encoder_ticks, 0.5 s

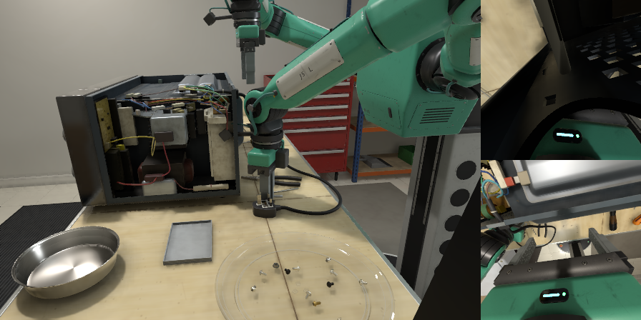R joints 112 3 -89 77 111 -97 75, 559 98 260, 0 0 -100, 0 -100 0, 110. L joints -57 133 38 110 105 -58 20, 544 303 14, 0 -1 -100, -48 -88 1, 13. Torso joints 611. Camera 645 926 336, -6 -94 -35, -100 8 -4
3319,2086,1035,2923,3307,946,2902,110,1401,3567,2481,3300,3238,1384,2281,13,611

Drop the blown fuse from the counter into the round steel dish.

3319,2085,1035,2923,3307,946,2902,110,1401,3566,2481,3299,3238,1385,2280,0,611
